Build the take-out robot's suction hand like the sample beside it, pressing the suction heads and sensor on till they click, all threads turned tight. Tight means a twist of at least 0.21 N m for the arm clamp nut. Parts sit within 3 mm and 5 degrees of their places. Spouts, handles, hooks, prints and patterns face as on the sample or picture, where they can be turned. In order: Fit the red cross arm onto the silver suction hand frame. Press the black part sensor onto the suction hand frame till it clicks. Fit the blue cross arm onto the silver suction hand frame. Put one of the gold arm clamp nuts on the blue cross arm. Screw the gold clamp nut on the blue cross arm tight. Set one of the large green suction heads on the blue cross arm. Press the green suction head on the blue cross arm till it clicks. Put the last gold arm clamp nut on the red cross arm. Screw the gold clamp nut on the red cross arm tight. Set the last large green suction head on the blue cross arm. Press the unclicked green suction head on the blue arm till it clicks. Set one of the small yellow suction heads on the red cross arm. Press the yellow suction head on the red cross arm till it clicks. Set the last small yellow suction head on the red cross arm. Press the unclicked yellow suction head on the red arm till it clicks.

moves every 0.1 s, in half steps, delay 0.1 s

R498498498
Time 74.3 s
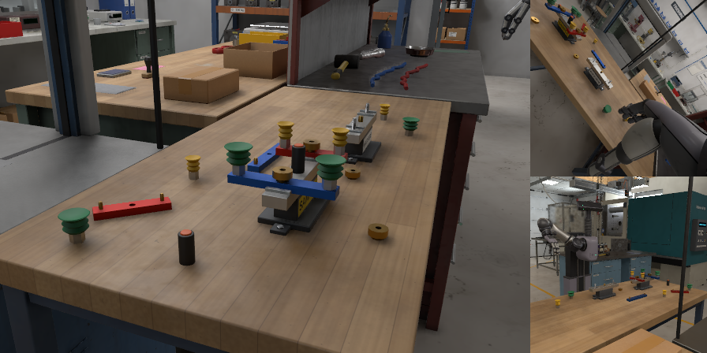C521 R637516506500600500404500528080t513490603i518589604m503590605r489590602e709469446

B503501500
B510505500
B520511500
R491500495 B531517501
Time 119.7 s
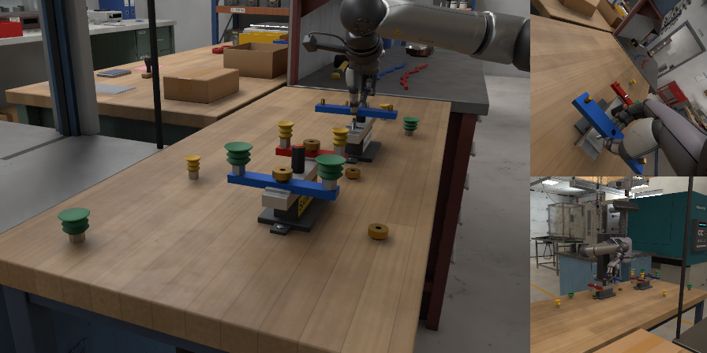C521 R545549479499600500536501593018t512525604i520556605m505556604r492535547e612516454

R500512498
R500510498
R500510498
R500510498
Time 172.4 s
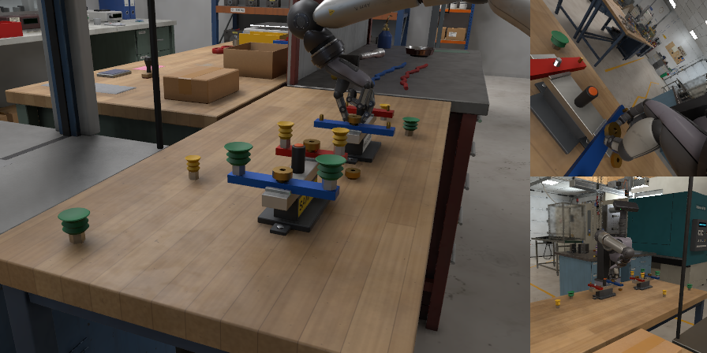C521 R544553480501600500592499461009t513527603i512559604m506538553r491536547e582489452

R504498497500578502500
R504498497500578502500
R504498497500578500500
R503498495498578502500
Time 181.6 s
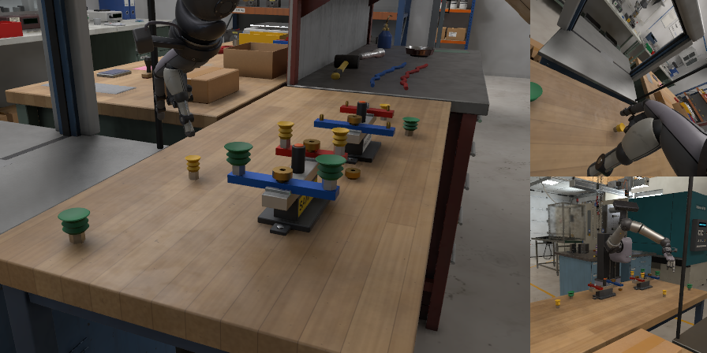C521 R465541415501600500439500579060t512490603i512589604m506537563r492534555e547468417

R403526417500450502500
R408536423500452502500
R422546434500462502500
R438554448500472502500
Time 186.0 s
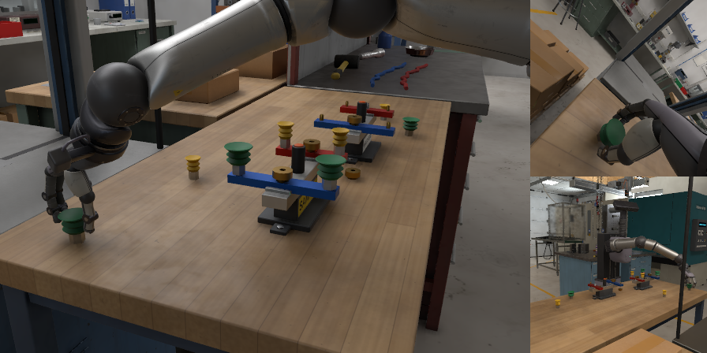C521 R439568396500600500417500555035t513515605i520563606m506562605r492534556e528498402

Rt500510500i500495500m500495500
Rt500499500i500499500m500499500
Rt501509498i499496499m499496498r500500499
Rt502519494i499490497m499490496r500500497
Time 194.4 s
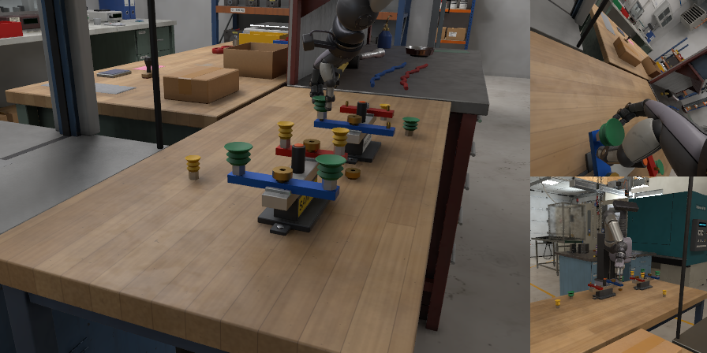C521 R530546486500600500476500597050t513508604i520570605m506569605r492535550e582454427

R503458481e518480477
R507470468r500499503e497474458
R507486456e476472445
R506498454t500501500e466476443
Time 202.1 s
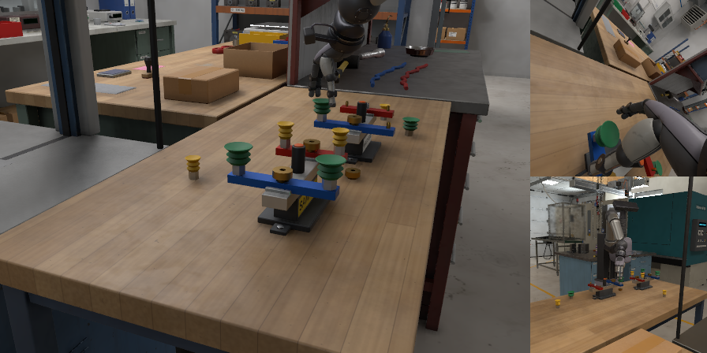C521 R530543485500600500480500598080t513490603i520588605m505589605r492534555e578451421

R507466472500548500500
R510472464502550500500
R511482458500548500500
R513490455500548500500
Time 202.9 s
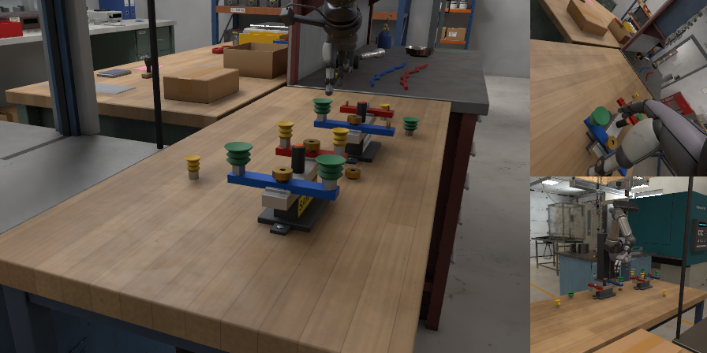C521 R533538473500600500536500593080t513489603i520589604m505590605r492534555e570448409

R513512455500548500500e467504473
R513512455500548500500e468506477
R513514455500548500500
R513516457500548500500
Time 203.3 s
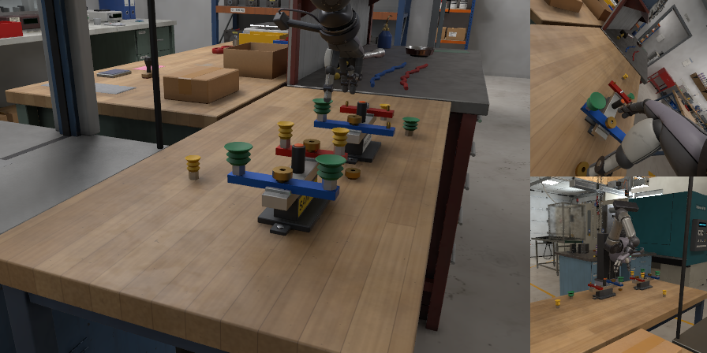C521 R535540466500600500559500581080t513489603i520589604m505590605r492534555e565449405

R513518457500548500500
R513518457500548500500
R511520458500550500500
R511522460498550500500
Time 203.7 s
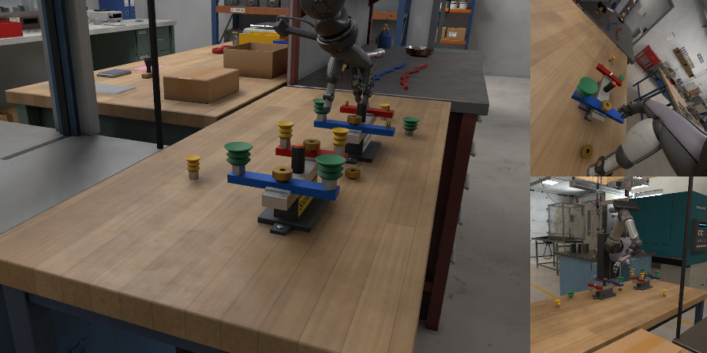C521 R537543461499600501576500565080t513489603i520589604m505590605r492534555e561451404

R512524461498550500500e489514518
R510526464500548498500e497514531
R509526470500542498500e502514538
R508524476500536500500e505514542
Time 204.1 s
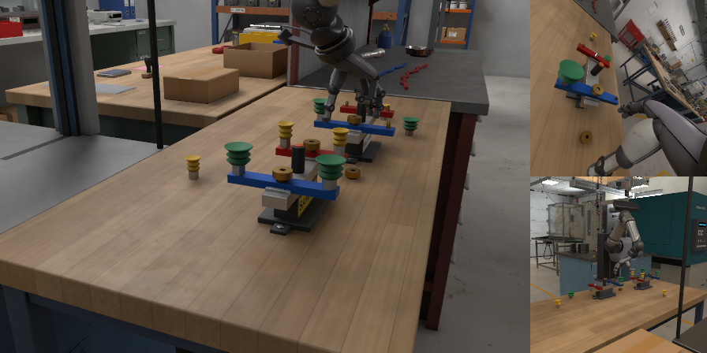C521 R539547455500600500591500542080t513489603i520589604m505590605r492534555e559453408

R505528483500526500500e507514543
R504530487e507516541
R503524491e505512532
hold
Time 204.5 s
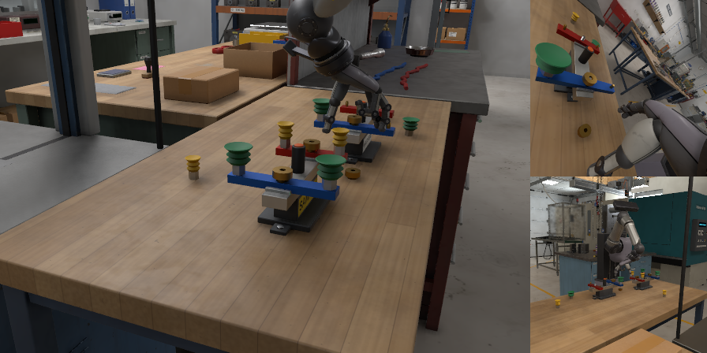C521 R540552453500600500596500528080t513489603i520589604m505590605r492534555e560455414

hold
hold
hold
hold
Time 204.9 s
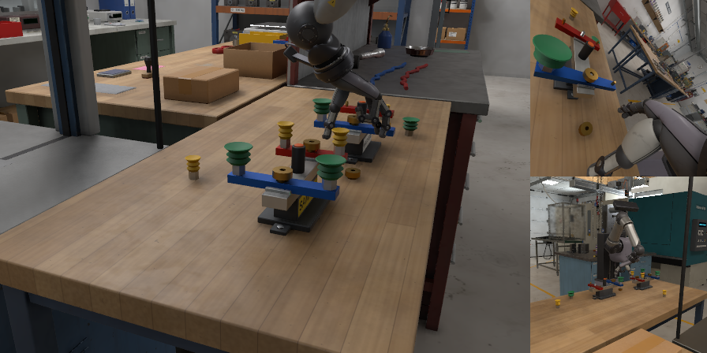C521 R540553452500600500596500528080t513489603i520589604m505589605r492534555e561456415

R500498498
Ri498500500m500492500
Ri496500500m499471494
Ri494500500m499453476
Ri494499500m500457463
Rm501475466
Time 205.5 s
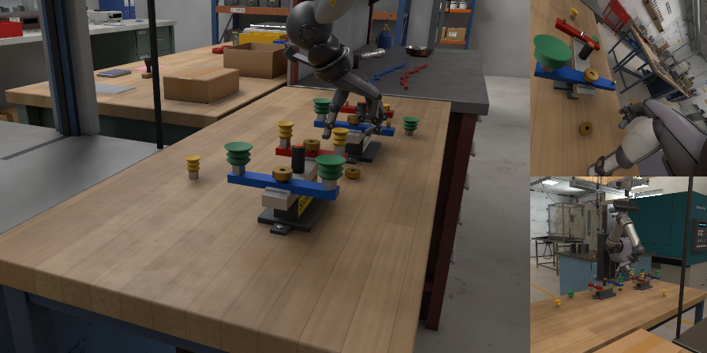C521 R540553452500600500596500528063t513489603i514589604m504541578r492534555e561456415

Rm501492481
Rm500498493
Rm500499495
hold
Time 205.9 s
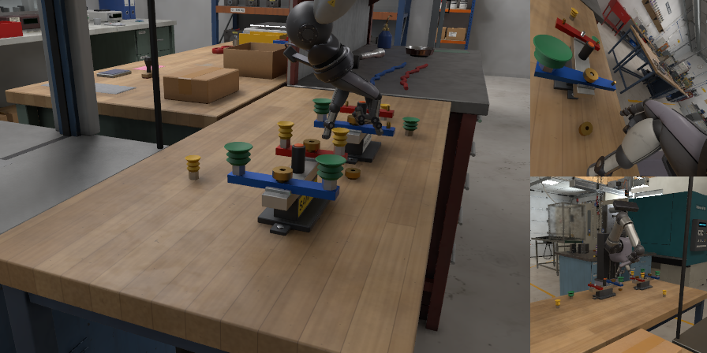C521 R540553452500600500596500528061t513489603i513589604m505537565r492534555e561456415

hold
hold
R502500498t500502501i500499500
R502508502t500515502i500491502
R505518507t500517501i500489501
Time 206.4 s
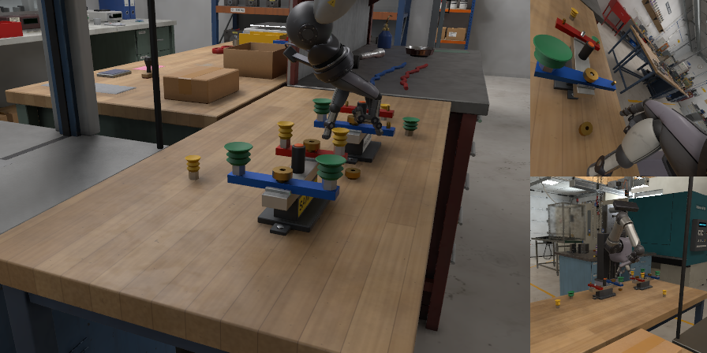C521 R540553452500600500596500528056t513492604i513586605m505536562r492534555e560456415

R506526511i500485501
R506530513t500510500i500488500
R506532513t500506500i500490500
R506532513t500507500i500497500
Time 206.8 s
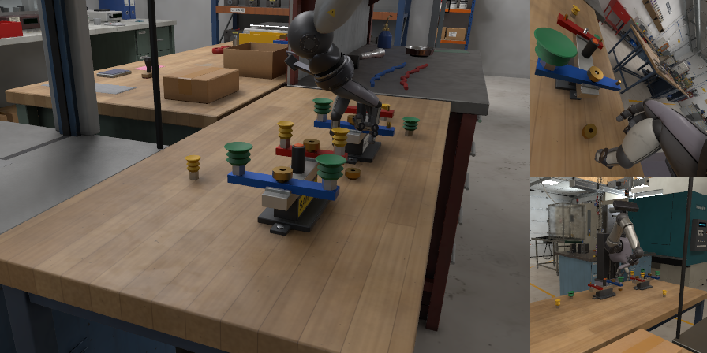C521 R541558455500600500596500528031t513509605i513569605m505536562r492534555e559458418

R506532511t500511499i500495500m500500498r500500499
R506532511t500501500i500498500m500501500r500500501
R506532509t500504499i500492499m500500499r500500499
R505534507t500497500i500499500m500500501r500500501
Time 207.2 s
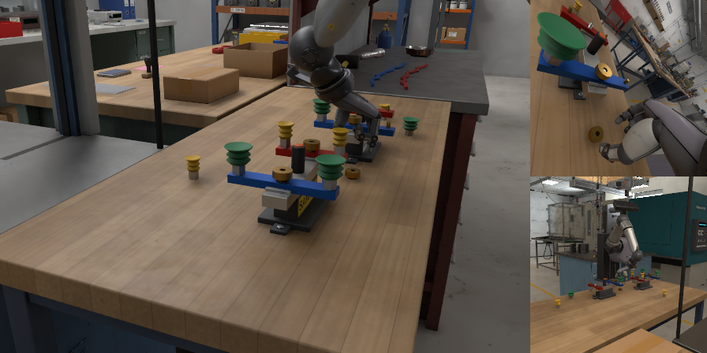C521 R542563457500600500596500528024t513514604i513566605m505537562r492534555e557462420

R503534506t500498500i500501500
R503534504
R500534502e481524505
R502532500e481522505
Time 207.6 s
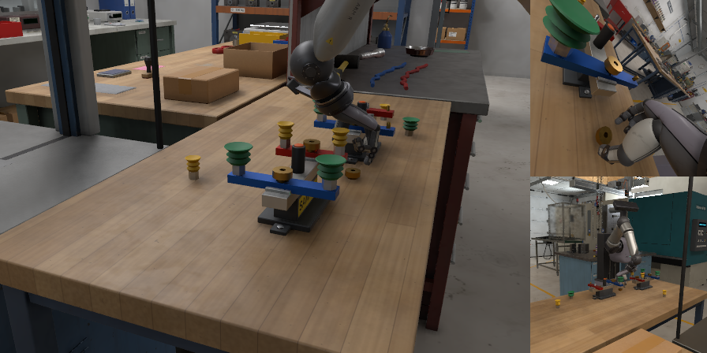C521 R542569458500600500596500528026t513513604i513566605m505536562r492534556e554465422

R502524498e486516502
Re492510503
hold
hold
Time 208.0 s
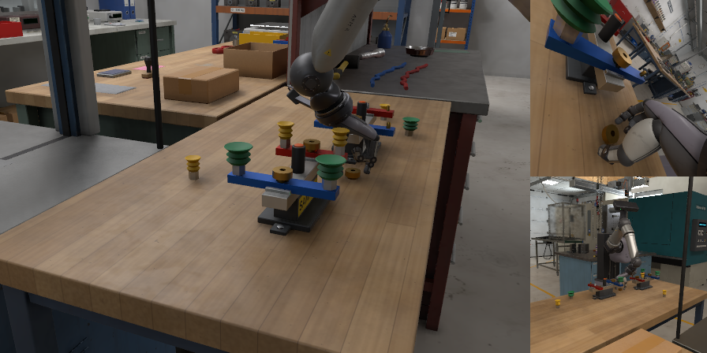C521 R542572458500600500596500528026t513513604i513566605m505536562r492534556e553467422

R500498498
hold
Rt500504500i500496500
Rt500512500i500488500
Ri500488500
Rt500503500i500497500r500500499
R500498498t501507498i501493498m500500498r500500498
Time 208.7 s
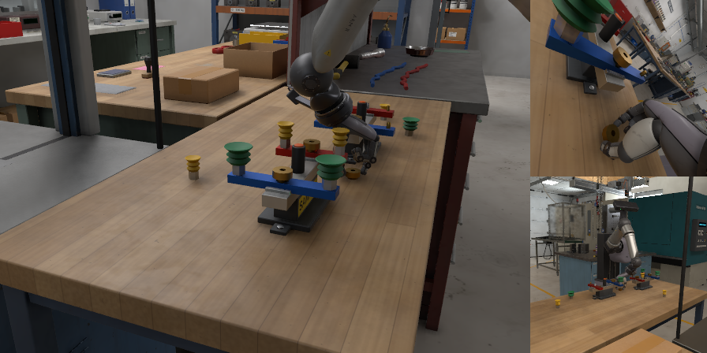C521 R542572458500600500596500528013t512521605i512558606m505536562r492534556e553467422

Rt501513497i502487496m500500497
Rt501516496i502484495r500500497
Rt501516495i502484495m500500497
Rm500500497r500500498
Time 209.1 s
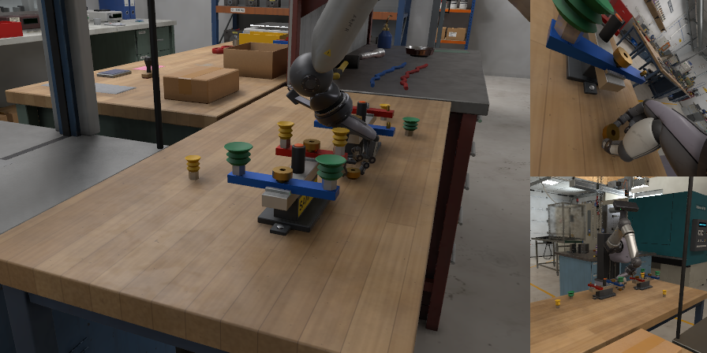C521 R542572458500600500596500528011t512523604i513556605m505536560r492534553e553467422

Rt502516495r500500498
Rm500500497r500500498
hold
Rm500500498r500500498
R500494498m500500498r500501498
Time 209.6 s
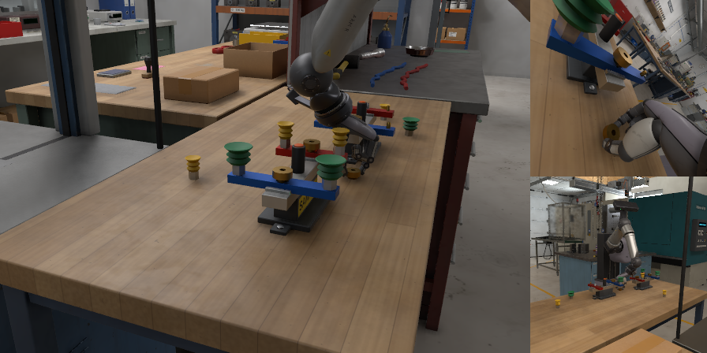C521 R542572458500600500596500528011t512523604i512556605m505537555r492534550e553467422

R500480498
R502462498
R502434498m500501499r500501498
R502412498e539452479
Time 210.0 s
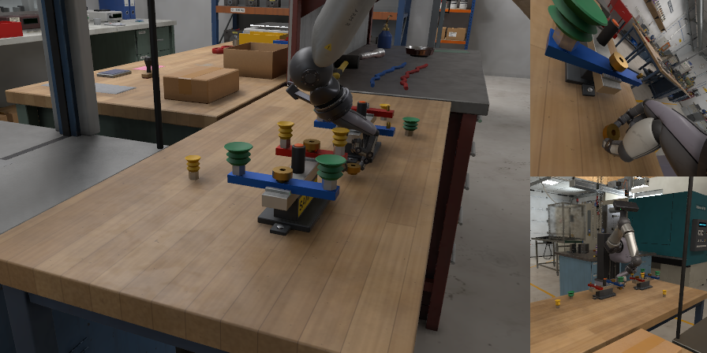C521 R542565458500600500596500528011t512523604i512556605m505537553r492535548e555464422

R502394498e546444472
R502384498e551444469
R502380498e553448469
R502380498e551454469
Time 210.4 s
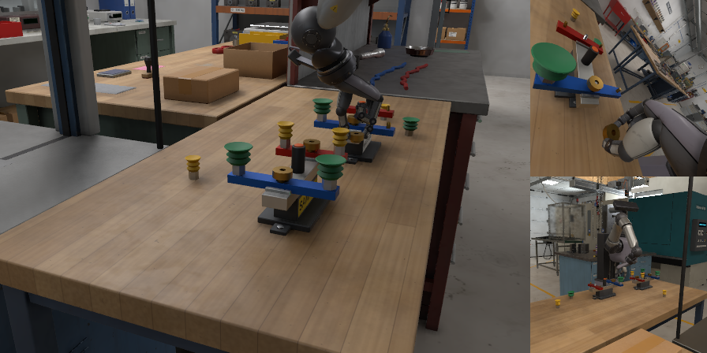C521 R542550458500600500596500528011t512523604i512556605m505538553r492536547e563455417

R502390498e546462472
R502404498e538470475
R500424498
R500444498
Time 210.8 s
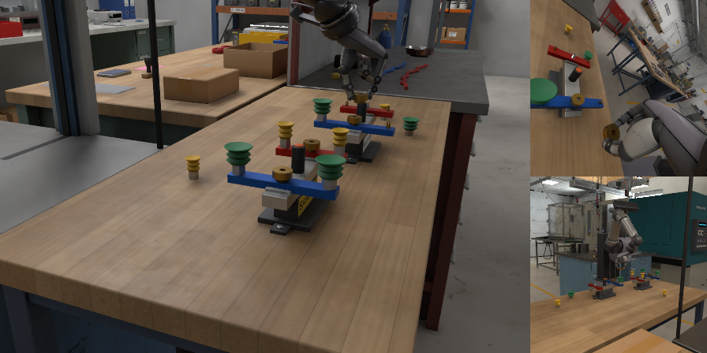C521 R542534458500600500596500528011t512523604i512556605m505538553r492536547e570450413

R500464498
hold
hold
hold
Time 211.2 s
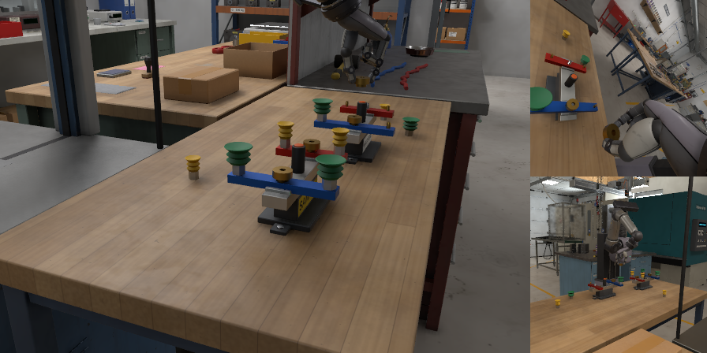C521 R542530458500600500596500528011t512523604i512556605m505538553r492536547e572448412

hold
B500499500
B498492500
B495480500
B491466500
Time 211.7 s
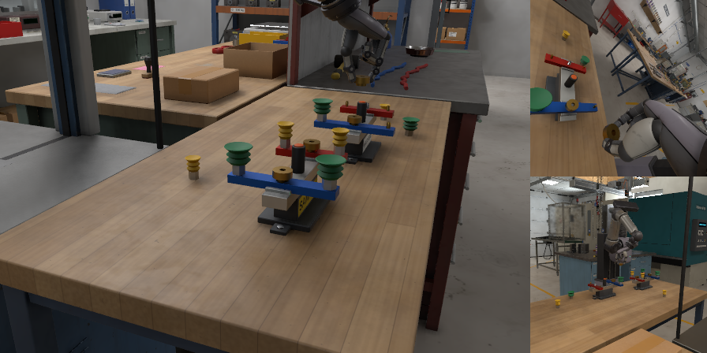C521 R543529460500600501596500528011t512523604i512556605m505538553r492536547e573448415

B488454499
B485446499
B485444499
B485446499
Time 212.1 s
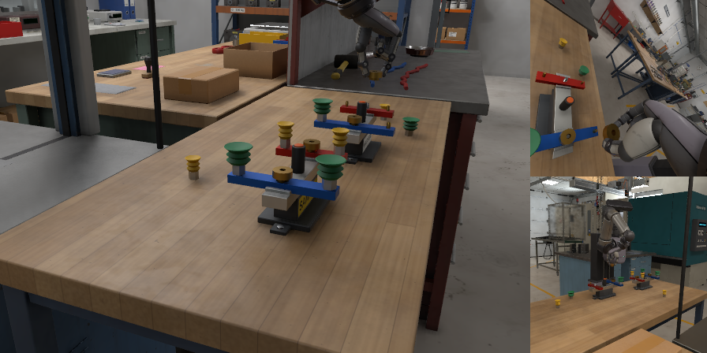C521 R554530479500600500596500528011t512523604i512556605m505538553r492536547e585448435

B487451499
B490460499
B493472500
B496487500
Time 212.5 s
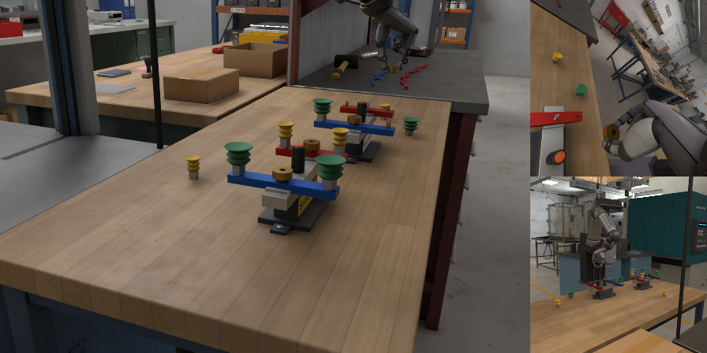C521 R566530497500600500596500528011t512523604i512556605m505538553r492536547e595448450

hold
hold
hold
hold
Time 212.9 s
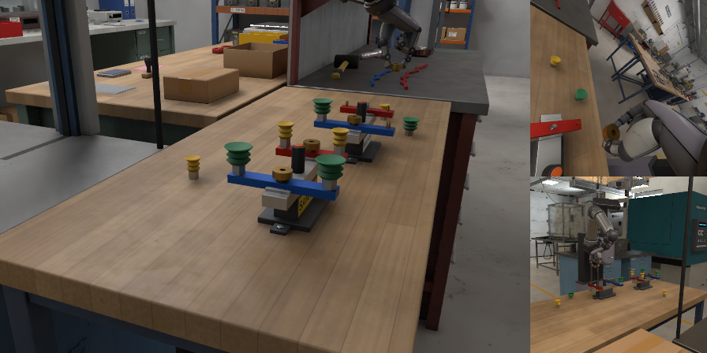C521 R566529497500600501596500528011t512523604i512556605m505538553r492536547e596448451

hold
hold
hold
hold
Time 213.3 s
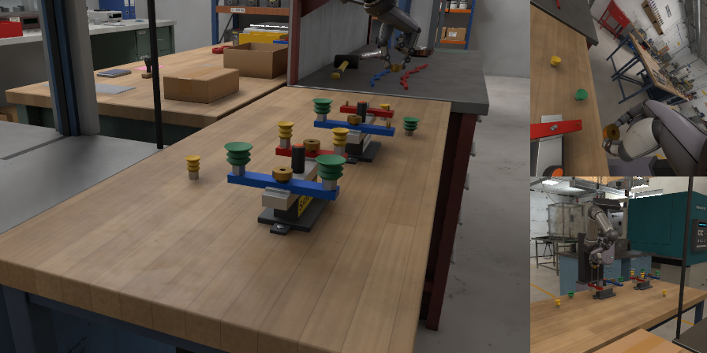C521 R566530498500600500596500528011t512523604i512556605m505538553r492536547e596448451

hold
hold
Re505502507
Re523506530
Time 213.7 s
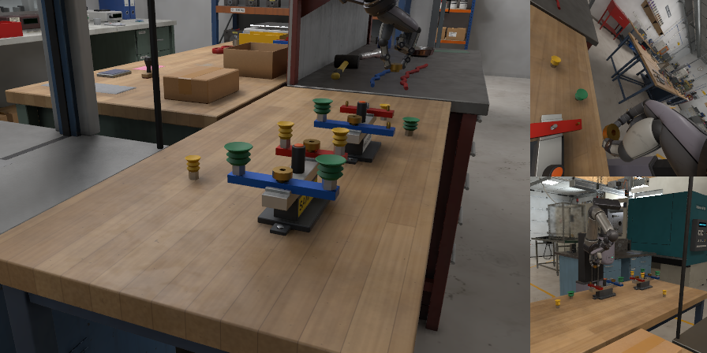C521 R566530498500600500596500528011t512523604i512556605m505538553r492536547e596448451

Re542512556
Re553522572
Re556530580
Re557540582
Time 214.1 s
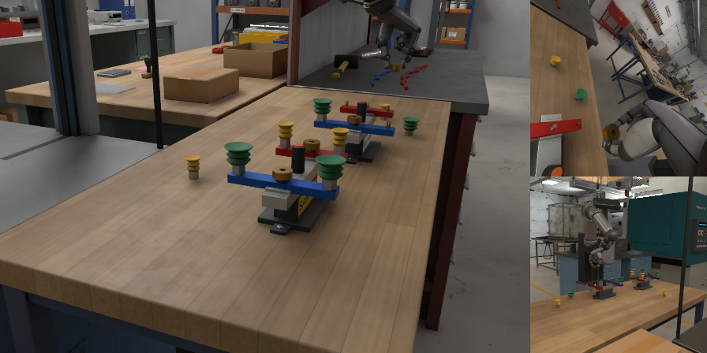C521 R566530498500600500596500528011t512523604i512556605m505538553r492536547e603451461

Re553548582
Re550556581
R500494498500498500500e541550564
R500488498500492500500e529532538
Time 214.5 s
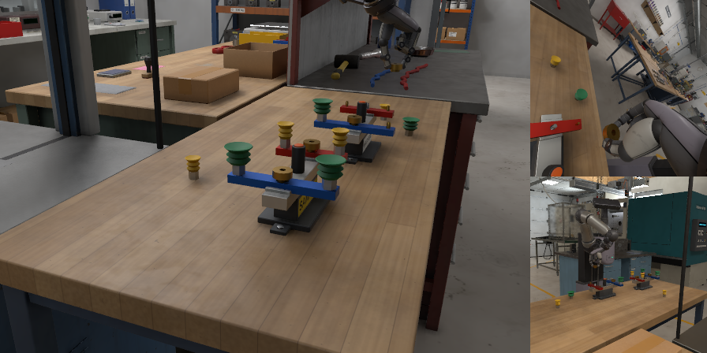C521 R566530498500600500596500528011t512523604i512556605m505538553r492536547e611459473

R500482498500482500500e523514516
R499478496500470500500
R500478498500462500500
R498478500500454500500e537524524
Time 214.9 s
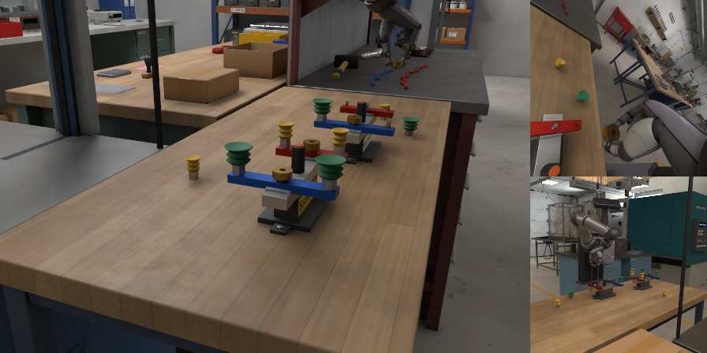C521 R566527498500600500591500541011t512523604i512556605m505538553r492536547e615460475

R495482507500452500500e545558551
R492490512500450500500e543578564
R493498515502450500500e538582558
R490504514502450500500e533580549
